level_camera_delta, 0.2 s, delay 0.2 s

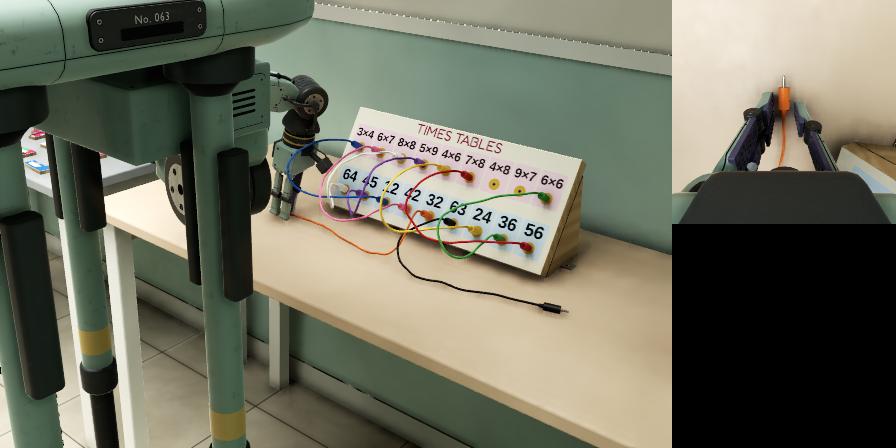R -86 614 1483, -16 98 10, 53 0 85, 26. Base. Camera 636, 1 40 92, 100 -3 0

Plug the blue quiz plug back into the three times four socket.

R500503500500500500474 B500500500
